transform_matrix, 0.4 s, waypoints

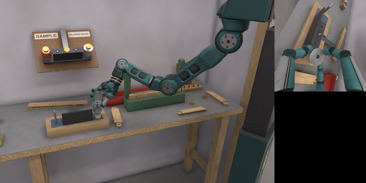R 636 263 141, 60 35 -72, 74 -57 35, 40, tips 0 -34 153, 15 8 148, -30 17 153. Base. Camera -251 1032 745, 56 -71 -42, -78 -63 2
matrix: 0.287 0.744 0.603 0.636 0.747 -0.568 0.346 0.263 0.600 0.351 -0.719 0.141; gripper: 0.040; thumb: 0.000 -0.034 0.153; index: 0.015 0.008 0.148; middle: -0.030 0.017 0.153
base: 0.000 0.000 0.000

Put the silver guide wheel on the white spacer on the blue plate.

matrix: 0.293 0.747 0.597 0.636 0.746 -0.569 0.346 0.262 0.598 0.344 -0.724 0.119; gripper: 0.025; thumb: 0.000 -0.027 0.151; middle: -0.021 0.013 0.150
